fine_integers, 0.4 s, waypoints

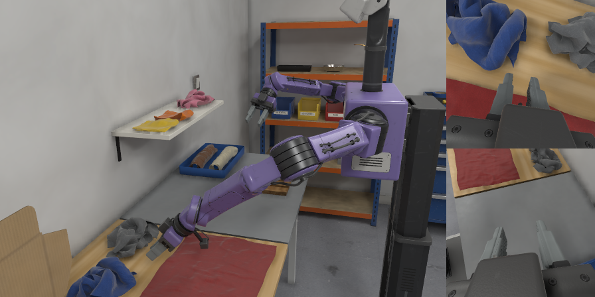R 479 -175 329, 29 70 -66, 96 -21 19, 45. L 650 441 75, 70 9 -71, 11 -99 -1, 24. Base. Camera 148 1323 732, 28 -90 -32, -96 -29 -3
47891,-17527,32902,-19288,-16905,-10477,4540,65008,44061,7518,-28459,-1504,-11816,2372,0,0,0

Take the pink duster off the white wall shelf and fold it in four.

47541,-17593,32748,-18986,-16763,-10336,4540,65654,44610,6265,-28602,-1914,-11793,2372,-4,-1,3
